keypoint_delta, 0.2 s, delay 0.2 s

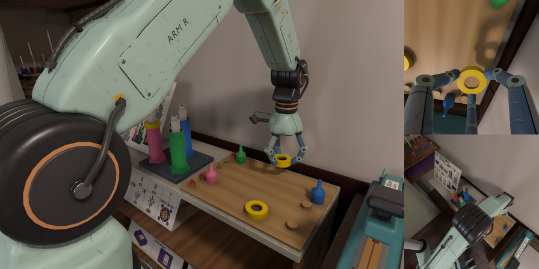R 221 369 649, 0 100 0, 84 0 54, 49, tips 0 -32 146, 28 17 146, -28 16 145. Base. Camera 448, -2 40 92, 100 5 0

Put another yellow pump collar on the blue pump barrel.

R424449543522499496476500504t500521492i475484488m525486488 B500500500
